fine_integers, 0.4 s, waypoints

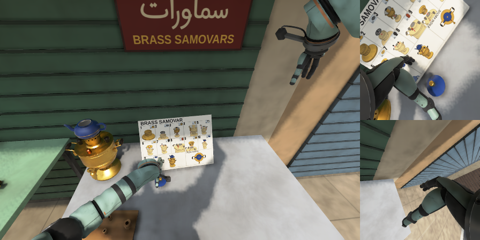R 520 -441 576, 0 0 -100, 50 -87 0, 81, tips 13 -10 103, 18 89 104, 3 90 105. L 549 44 74, 0 0 -100, -98 18 0, 81, tips 13 31 89, 18 -110 90, 3 -111 91. Base. Camera 111 -11 744, 80 -9 -60, -10 -99 0
51980,-44094,57614,30311,8113,40,8060,1262,-1037,10329,1783,8899,10428,340,8963,10528,54851,4406,7371,20051,-24144,-50,8060,1294,3149,8893,1822,-10980,8971,347,-11113,9111,0,0,0

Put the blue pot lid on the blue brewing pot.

51989,-44076,57620,30298,8109,30,8060,1258,-1031,10331,1784,8896,10429,337,8961,10529,54842,4426,7145,19994,-24204,-56,8060,1286,3145,8898,1780,-11073,8888,348,-11112,9118,-9,-10,0
